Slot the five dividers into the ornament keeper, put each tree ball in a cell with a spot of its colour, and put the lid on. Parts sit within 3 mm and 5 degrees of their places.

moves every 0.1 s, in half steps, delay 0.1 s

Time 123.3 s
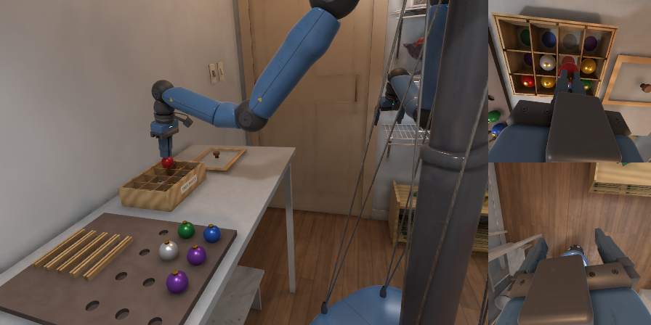C522 R659602587503594534600500491094e650569490 L422588500483598508543501590011e502548462

hold
L500500498502500500500
hold
hold
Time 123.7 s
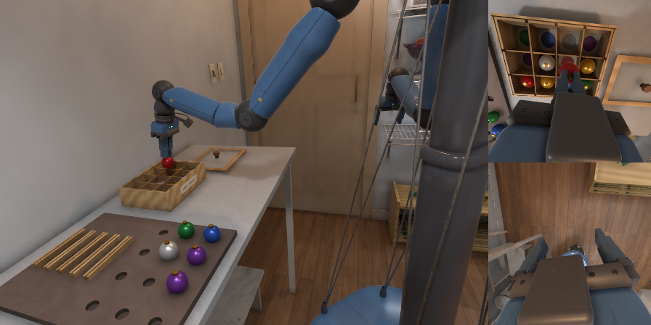C522 R659602586503594534600500491094e650569490 L422588500483598508543500590011e502549462

L498516498500500502500
L497532495
L499548496
L498554498
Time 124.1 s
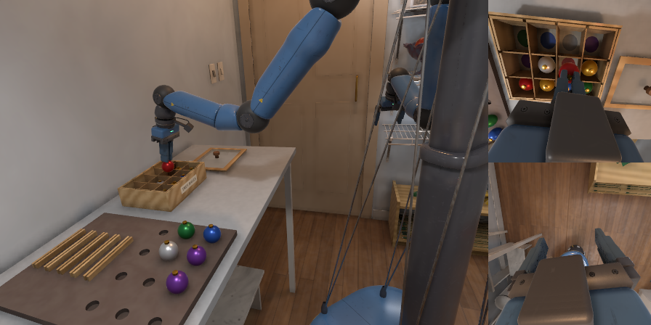C522 R659602586503594534600500491094e650569490 L421594500482598508543501590011e503550461

L500552500
L500542500
L500530500
L500518500502500502507
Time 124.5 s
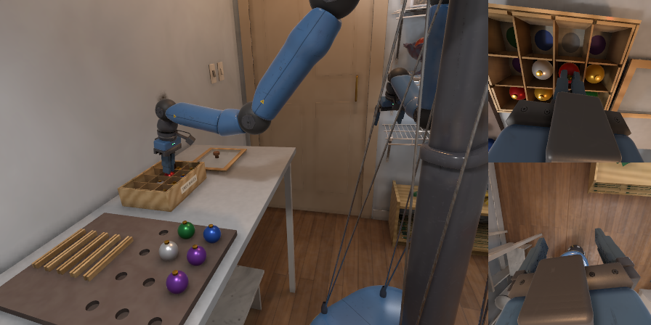C522 R659602586503594534600500491094e650569490 L421604500482598508543501590011e504550461

hold
L502502498500500500500
hold
hold
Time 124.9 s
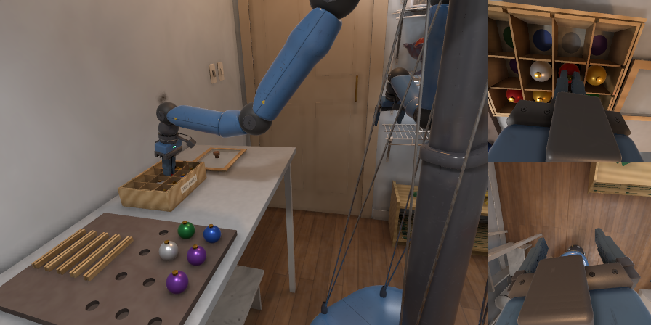C522 R659601586503594534600500491094e650569490 L421605500481598509543500590016e505551460

hold
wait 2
L500480500
L501460496
L505446479500496500500
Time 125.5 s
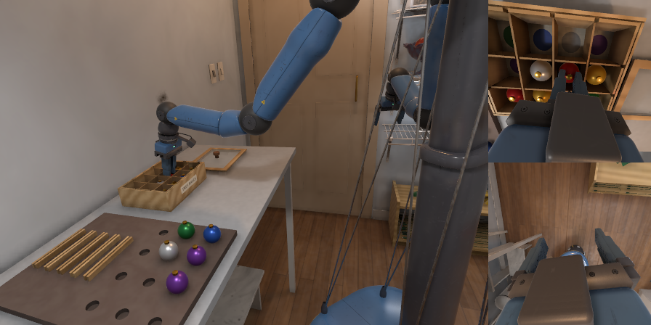C522 R659602586503594534600500491094e650569490 L421604500481598509543500590018e504551461

L511444455500490500508
L517464428500482500500
L522488406500478498500
L526502397500478498500
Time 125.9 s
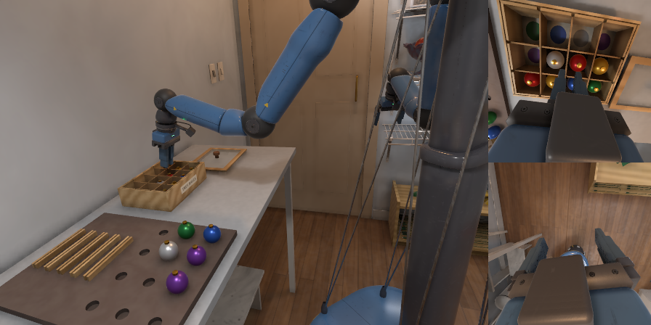C522 R659602587503594534600500491094e650569490 L424593488480598507534500594018e509555454

L526502397500476500500
L526502399498476500500
L526502399498476498500
L526502397498476498500
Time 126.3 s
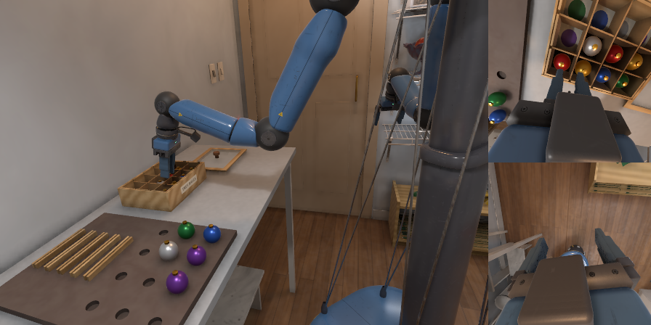C522 R659601586503594534600500491094e650569490 L430593465480598503517500599026e517561445

L526502399500476500500
L526502399500476500500
L526502397498476500500
L526502399498476500500
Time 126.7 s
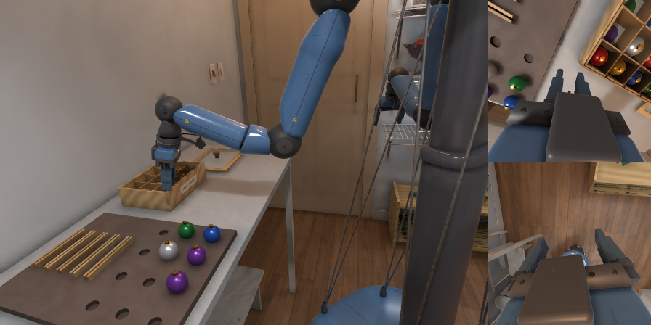C522 R659601586503594534600500491094e650569490 L436594442480598500498500600026e524564438

L524502398500476498500
L526502399500476498500
L526500399498478500500
L526502399498478500500
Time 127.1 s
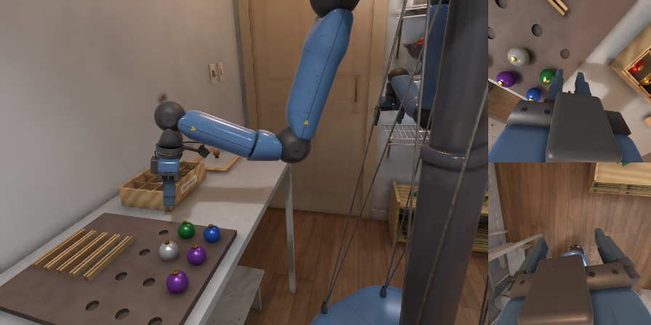C522 R659602586503594534600500491094e650569490 L442594420481598497480499598026e528565433

L526502399498476500500
L524500398500476500500
L524500398500476500500
L526502399498476498500
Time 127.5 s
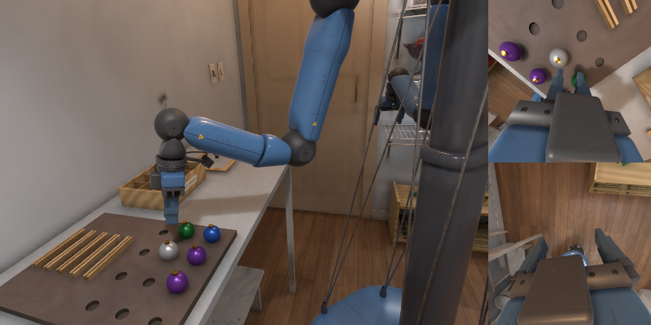C522 R659602586503594534600500491094e650569490 L448594400482598494465499594026e529565428

L526502399498476498500
L523500402500478500500
L521502412500480500500
L515508440498486500500
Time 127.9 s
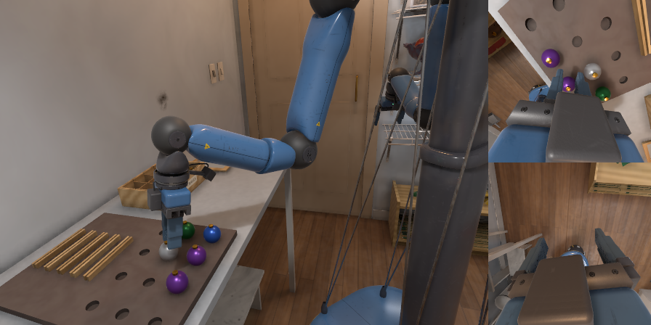C522 R659601586503594534600500491094e650569490 L454595375484598491447499585026e527563420

L509514465498492500500
L504510486
hold
hold
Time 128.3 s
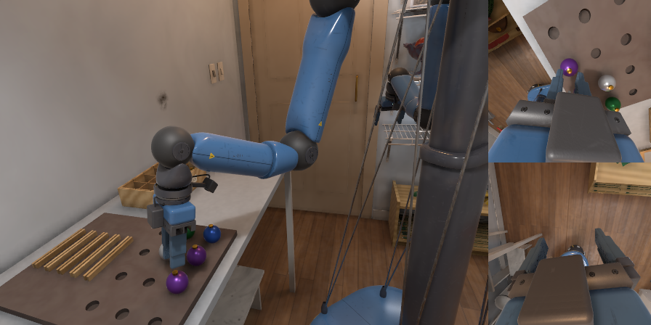C522 R659601586503594534600500491094e650569490 L456597368485598489443500582026e527563419

hold
L500510500
L498522498
L498530498
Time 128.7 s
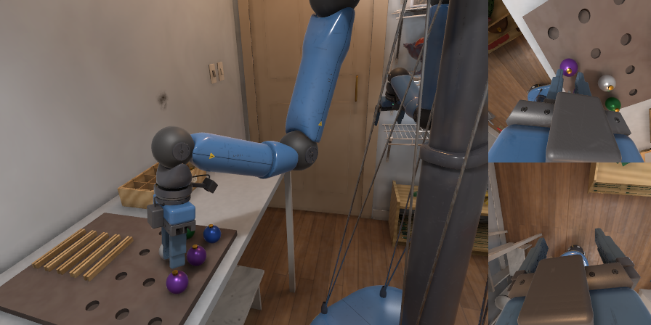C522 R659602586503594534600500491094e650569490 L456598368485598489443500582026e528563419

L498530498
L498524500500500502500
L500514500
hold
